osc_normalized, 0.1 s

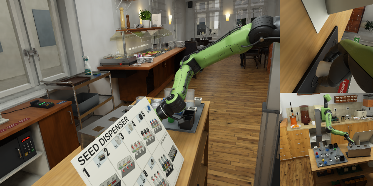R 329 -628 63, -32 -76 -56, 95 -25 -19, 39, tips 16 18 124, 24 72 125, 6 73 125, -10 42 56. Base. Camera 1046 -175 519, -81 -50 -30, -50 86 -8

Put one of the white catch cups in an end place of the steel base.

[0.152, -0.053, -0.001, -0.006, -0.031, 0.148, 0.49, 0.000, 0.000, 0.000, 0.000, 0.000, 0.000, 0.000, 0.000, 0.000, 0.000, 0.000, 0.000, 0.000, 0.000, 0.000]
